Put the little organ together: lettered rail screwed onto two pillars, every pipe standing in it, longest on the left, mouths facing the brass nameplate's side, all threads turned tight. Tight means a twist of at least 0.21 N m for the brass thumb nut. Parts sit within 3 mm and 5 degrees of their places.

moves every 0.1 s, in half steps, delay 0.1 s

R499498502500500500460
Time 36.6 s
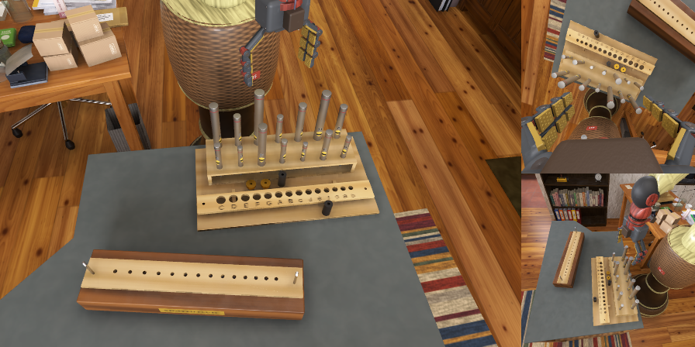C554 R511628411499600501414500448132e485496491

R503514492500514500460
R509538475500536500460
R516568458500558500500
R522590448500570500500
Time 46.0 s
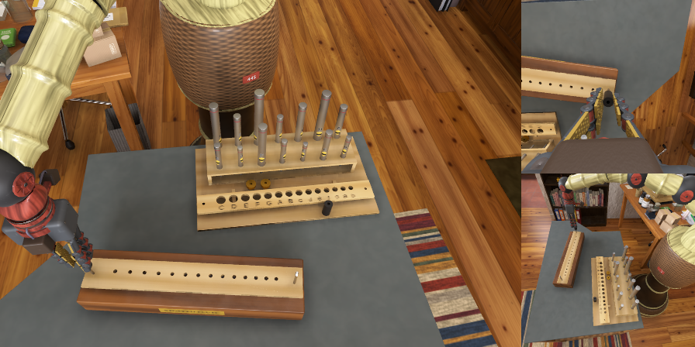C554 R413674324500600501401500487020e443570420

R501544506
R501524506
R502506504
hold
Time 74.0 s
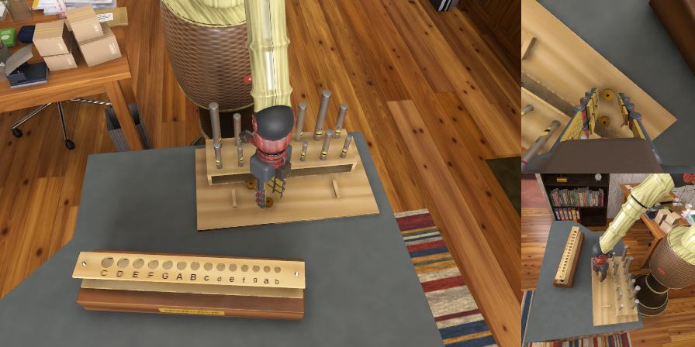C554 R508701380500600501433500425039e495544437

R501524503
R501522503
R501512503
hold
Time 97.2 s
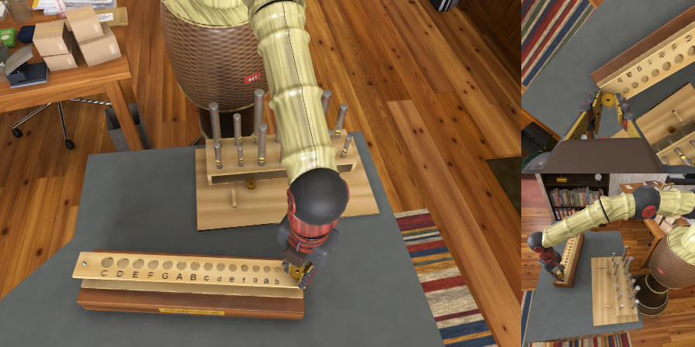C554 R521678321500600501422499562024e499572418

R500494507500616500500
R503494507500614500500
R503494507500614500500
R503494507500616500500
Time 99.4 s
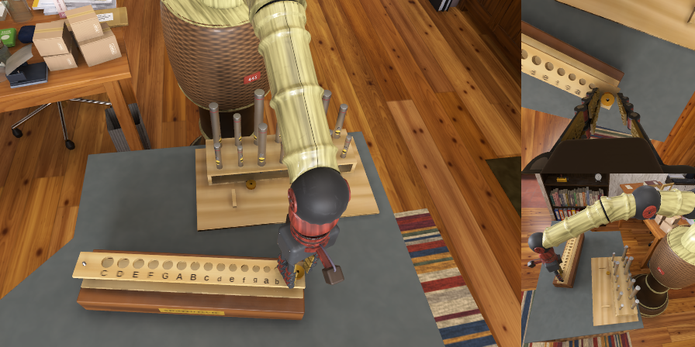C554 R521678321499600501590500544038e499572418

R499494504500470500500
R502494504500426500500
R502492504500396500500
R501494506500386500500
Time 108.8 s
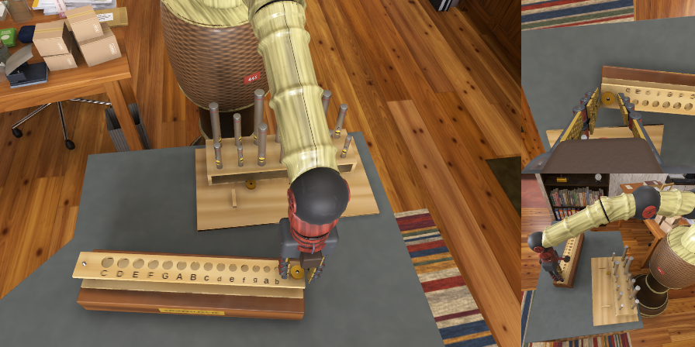C554 R521677321499600501402500480039e499572418

R501496503500386500461
R501496503500414500500
R501496503498458499500
hold
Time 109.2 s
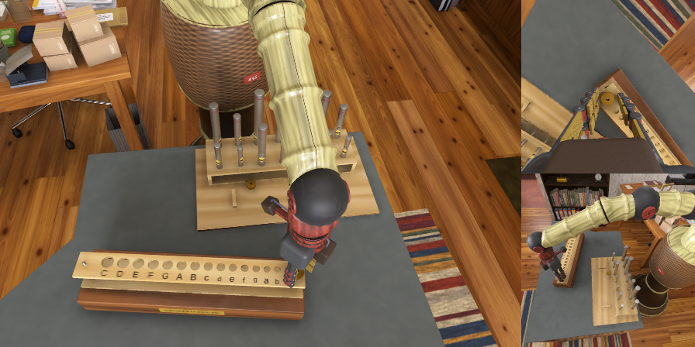C554 R521677320499600501442501419039e499573417

hold
hold
R501496506
R499496504499500502500
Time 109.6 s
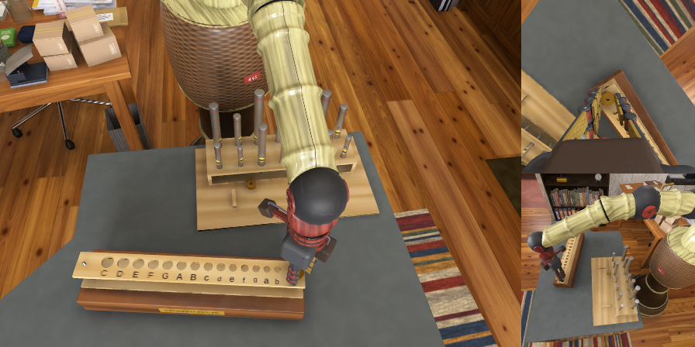C554 R521677321500600501445501416026e499572418

hold
hold
hold
R499496504500526500500
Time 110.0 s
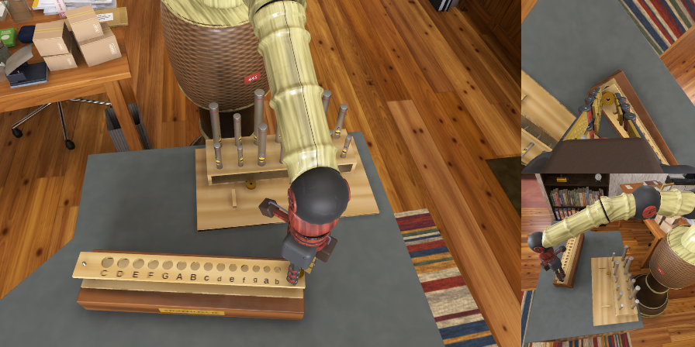C554 R521677321499600500445500416025e499572418

R499496504500568500500
R499496504500598500500
R499496504500606500500
R499496504500606500500
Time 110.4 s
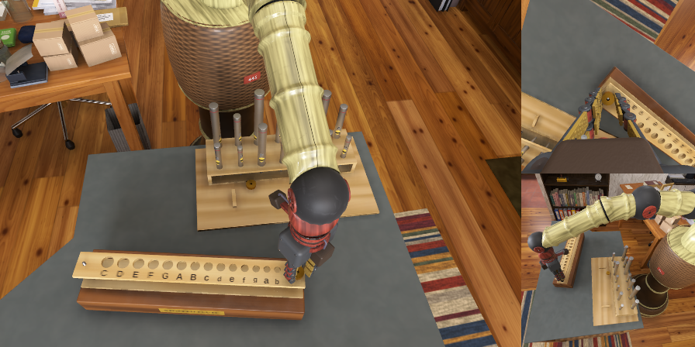C554 R521677321499600500417500444025e499572418

R498496506500606500500
R498496506500608500500
R498496506500608500500
R500496507500608500500
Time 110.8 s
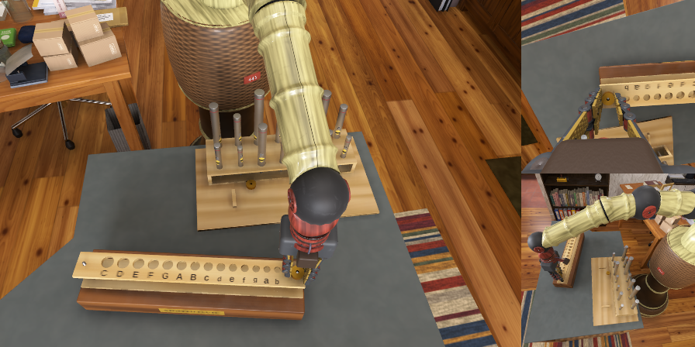C554 R521677321499600501401499517025e499572418

R500496507500606500500
R500496507500592500500
R500496507500570500500
R500496507500556500500
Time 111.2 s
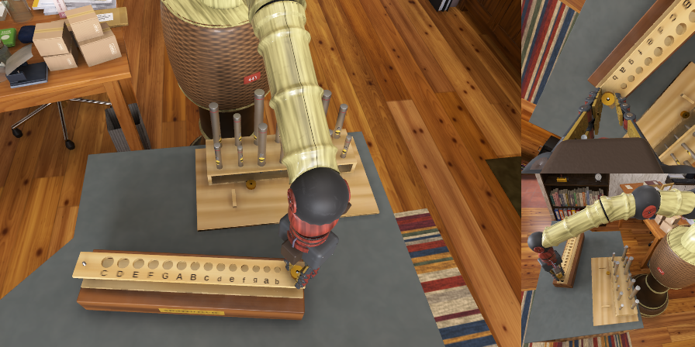C554 R521677321499600501437499578025e499572418

R500496507500550500500
R500496507500548500500
R501496506500548500500
R501496506500550500500
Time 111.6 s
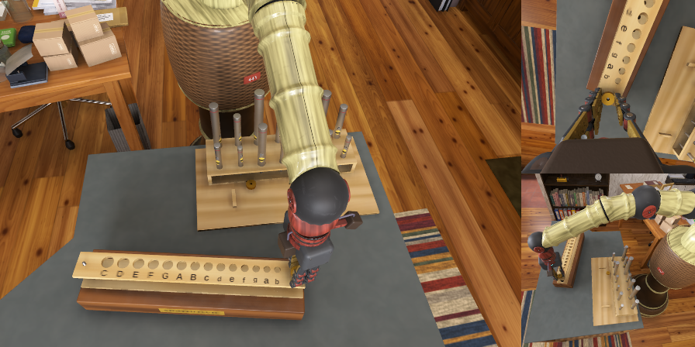C554 R521677321499600501470499595025e499572418

R501496506500550500500
R501496506500542500500
R501496506500530500500
R501496506500520500500
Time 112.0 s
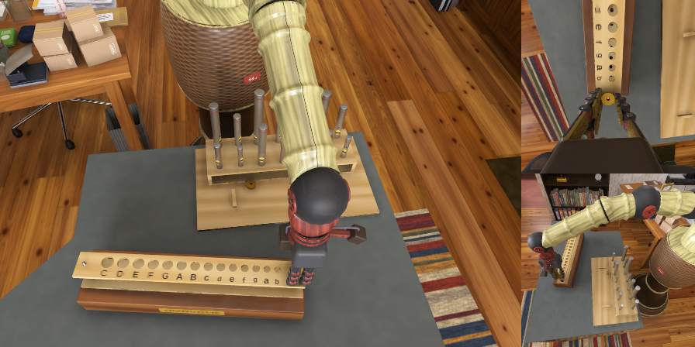C554 R521677321499600501502499600025e499572418

R499496504500496500500
hold
hold
hold
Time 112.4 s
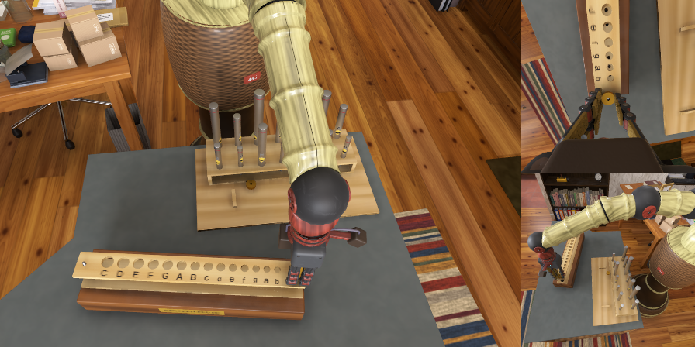C554 R521677321499600501506499600025e499572418

hold
R501496506500498500514
hold
hold
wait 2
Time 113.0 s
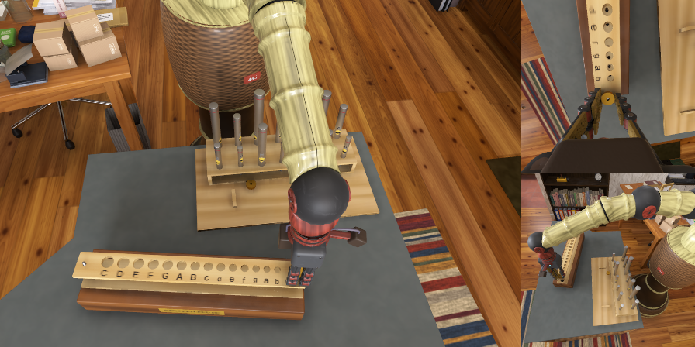C554 R521677321499600501505499600029e499572418

hold
hold
hold
R498458506
R496428514
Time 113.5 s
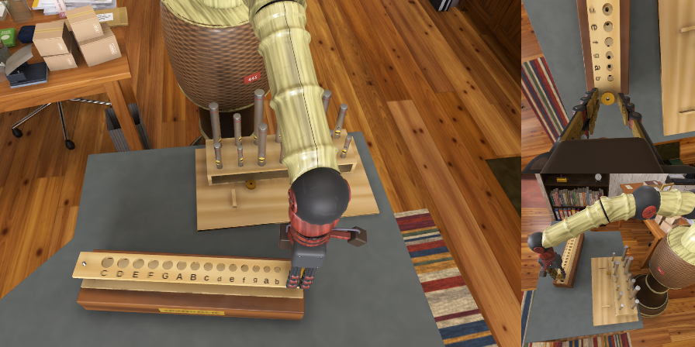C554 R521677321499600501505499600039e499572418

R484438542498496499500
R471482577500494500500
R461520599500492500500
R457540606500492500500
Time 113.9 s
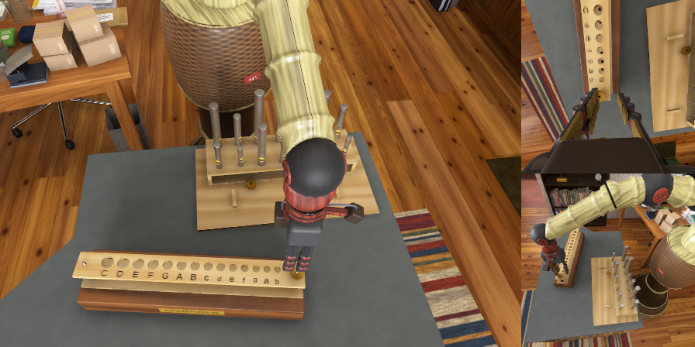C554 R518669329500600500503500600039e497557423

R455558612502490501500
R455562612502490501500
R455560612502492501500
R453560615502492501500
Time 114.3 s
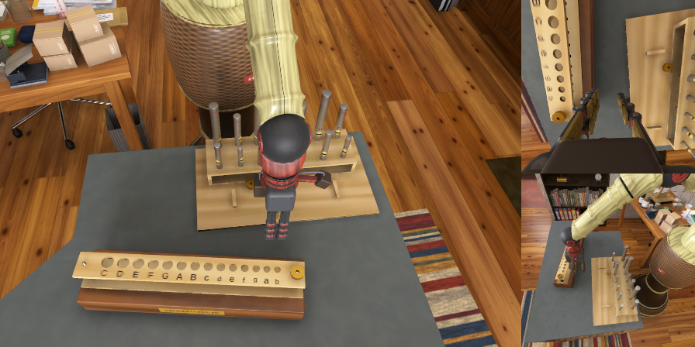C554 R509680350500600500496500600039e493544432

R454558613502492501500
R456558610502492501500
R461550596500492500500
R468542582500492500500
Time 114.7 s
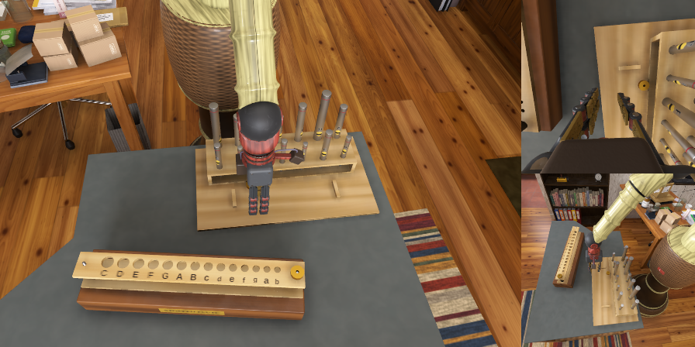C554 R501691370500600500491500600039e489540437

R478530559
R485518541502498501500
R491508521
hold
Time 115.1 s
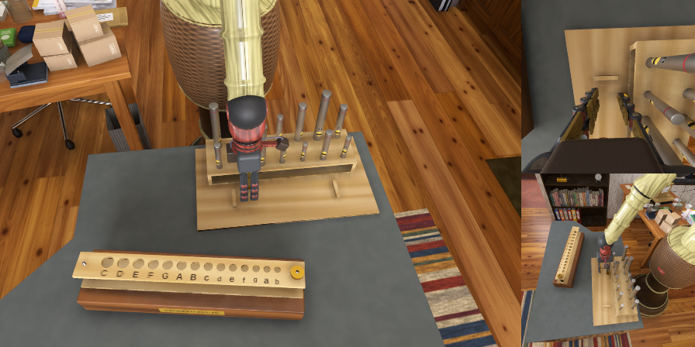C554 R495700386500600500487500599039e487540439

hold
hold
hold
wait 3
R511500502
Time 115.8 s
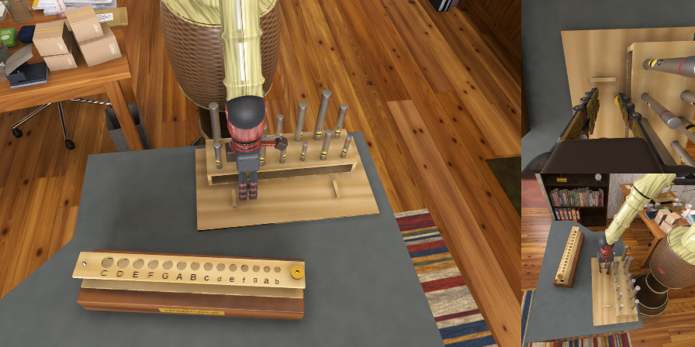C554 R494701387500600501486499599039e487540439

R521504504
R521508504
R511510505
R502508504
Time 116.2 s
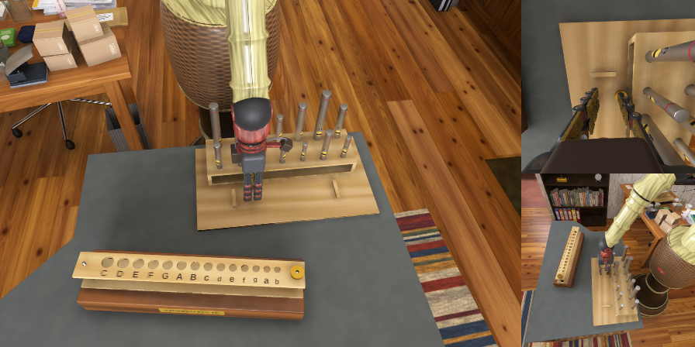C554 R498702387499600501486499599039e489541439

hold
hold
hold
hold
R502498501
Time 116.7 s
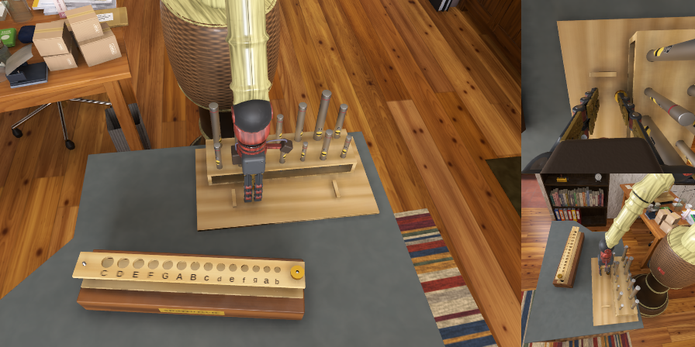C554 R498703387500600501486499599039e489542438

hold
R501500503
R500500500
R499500494
R497500486
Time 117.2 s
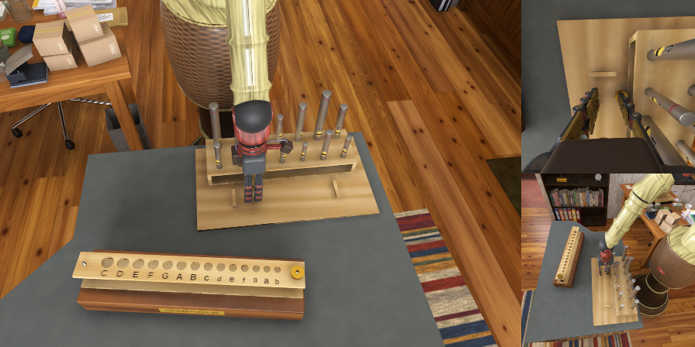C554 R498703387499600501486499599039e489543438

R497500479
R497500483
R499498490
hold
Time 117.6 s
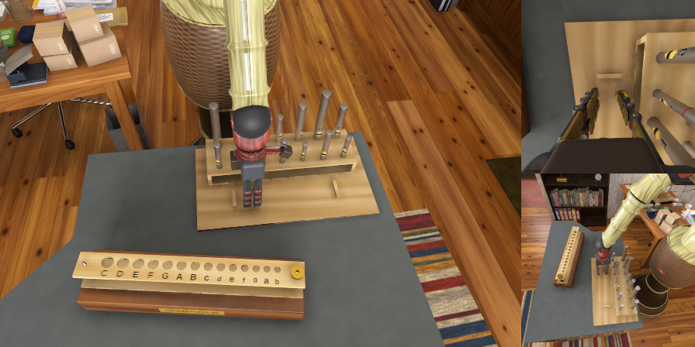C554 R497703383500600501486499599039e489544437

hold
hold
R499468502
R499438504498494499500
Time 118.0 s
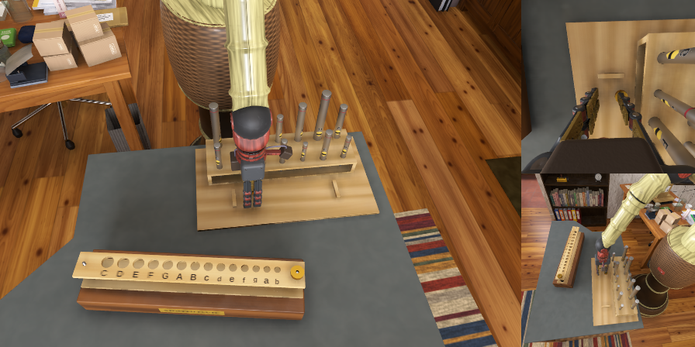C554 R497703383499600501486499599039e489544436

R500430507498468499500
R498448518500438500500
R498470518500420500500
R499484516500414500500
